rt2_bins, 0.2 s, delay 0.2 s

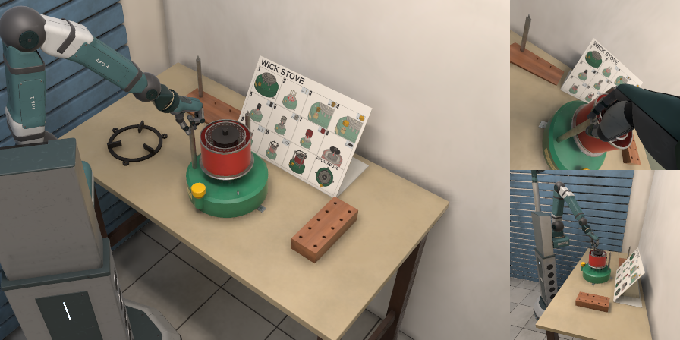R 221 -391 234, 1 -3 -100, 35 -94 4, 1, tips 10 35 124, 20 58 125, 7 44 70. Base. Camera -1178 -327 1427, 70 -13 -70, -18 -98 0

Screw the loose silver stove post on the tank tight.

0 128 128 128 128 128 128 255 126 117 131 126 139 132 128 128 128 128 128 128
